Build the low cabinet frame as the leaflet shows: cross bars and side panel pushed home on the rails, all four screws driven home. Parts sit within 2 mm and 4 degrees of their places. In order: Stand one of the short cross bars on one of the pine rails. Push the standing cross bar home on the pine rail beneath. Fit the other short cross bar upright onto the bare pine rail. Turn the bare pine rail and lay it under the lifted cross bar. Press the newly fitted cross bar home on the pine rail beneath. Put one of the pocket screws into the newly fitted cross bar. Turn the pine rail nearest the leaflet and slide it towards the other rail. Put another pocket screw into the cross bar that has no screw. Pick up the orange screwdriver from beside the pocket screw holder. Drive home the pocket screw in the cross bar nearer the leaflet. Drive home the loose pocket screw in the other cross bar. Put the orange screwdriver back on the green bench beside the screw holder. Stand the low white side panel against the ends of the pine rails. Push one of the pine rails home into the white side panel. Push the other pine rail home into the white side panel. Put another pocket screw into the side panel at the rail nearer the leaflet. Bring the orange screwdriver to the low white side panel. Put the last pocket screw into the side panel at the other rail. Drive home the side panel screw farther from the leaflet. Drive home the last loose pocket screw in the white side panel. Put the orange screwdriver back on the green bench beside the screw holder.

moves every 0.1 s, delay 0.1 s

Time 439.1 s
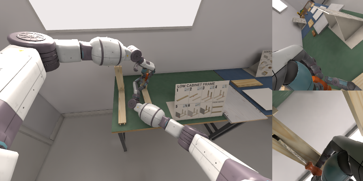C546 R519635419576459550437472573010t521538653i523580654m509556579e572635292 L522625416495595530401500485012t521456653i534428655m509420654e408540338 E502546

Rt500492500i499506500m500499504 Li497513495m500513495
Rt500493500i499507500m500499508 Lt503475490
Ri499505500m500498509
Rt500498500i500501500m499500509
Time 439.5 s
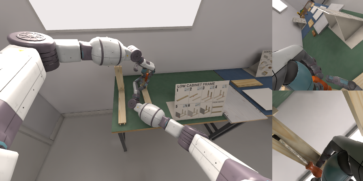C546 R519636419576459550437472573018t522531653i523585654m509555583e572635292 L521625416495595530401500485012t521456653i534428655m509420654e408540338 E502546

L500501500
Rm500500503 L500502500
Rm500500502 L500503500
L500503501500501501500
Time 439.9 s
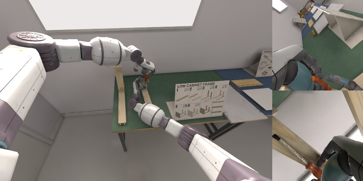C546 R519635419576459550437472573020t522530653i523587654m508554591e572635292 L522625416495595530401500485011t521456653i534428655m509420654e408540338 E502546

R500500500498499501500 L500503501499511504500e504514501
R500499500497499503500 L500500501499521507500
R500499500497499504500 L500501501498530509500t504474490i497514495e517532504
R500500499497499504500 L501500501498537511500t504472489i497515494m499514494e529536506
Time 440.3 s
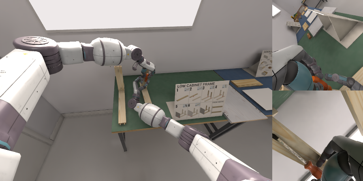C546 R519635419577462552437473573020t522530653i523586654m508554592e573636292 L521626416495595530400495499011t521456653i534428655m509420654e409544339 E502546

R501500500496499504500 L500503500497543514500
R501499500495499504500 L501502501498546515500
R501498500496499504500 L502500501498547516500
L502501500497547516500
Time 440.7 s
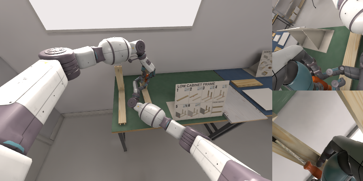C546 R519635419578469554438473574020t522530653i523586654m508554592e574636290 L521626416496595530417480552011t521456653i534429654m509420654e424554342 E502546

L502501500498540515500
L501500501499524510500
hold
hold
